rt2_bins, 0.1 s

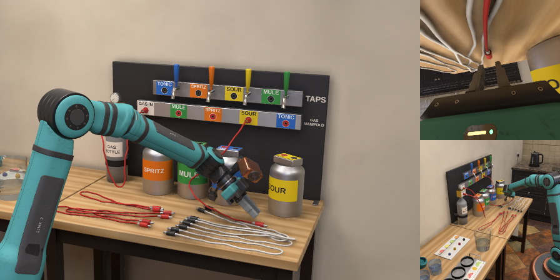R 491 -672 828, -23 -71 -67, 96 -30 -1, 24. Camera -1212 -557 1493, 97 2 -24, 3 -100 3

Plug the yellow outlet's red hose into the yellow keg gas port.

0 128 127 126 121 130 125 198
